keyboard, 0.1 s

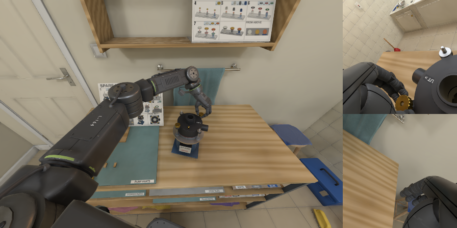R 477 232 146, 0 100 0, 31 0 95, 81, tips 13 -10 103, 18 89 104, 3 90 105, -11 90 102, -24 88 86. L 152 391 434, 0 100 -1, -85 0 53, 17, tips 15 -25 104, 20 -54 105, 6 -54 105, -9 -36 47, -18 -35 43. Base. Head 18 42. Camera 615, 0 67 74, 100 0 0

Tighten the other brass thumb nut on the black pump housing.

L> thumb 0 1 0 index 0 -1 0 middle 0 -2 0
